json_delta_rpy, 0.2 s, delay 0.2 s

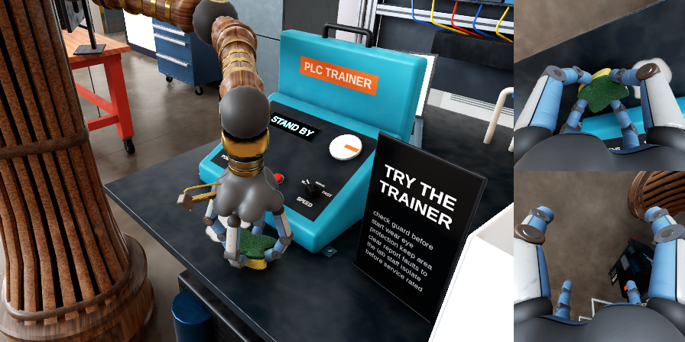R 574 -365 302, 0 0 -100, 0 100 0, 195, tips 0 -110 179, 109 0 179, 0 109 179, -109 0 179. L 813 466 24, 0 1 -100, -69 -73 -1, 59, tips 0 38 178, 32 0 175, 2 -40 177, -39 -1 177. Camera 1338 266 546, -79 33 -53, 38 92 0

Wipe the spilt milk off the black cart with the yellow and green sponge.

{"right": {"position": {"x": -0.1, "y": -0.1, "z": 0.0}}, "left": {"position": {"x": -34.1, "y": -13.7, "z": -0.2}, "rotation": {"roll": 0.2, "pitch": -0.2, "yaw": 2.7}, "grip": 0.22, "ring": {"ring_x": 2.1, "ring_y": 0.5, "ring_z": 0.5}}}
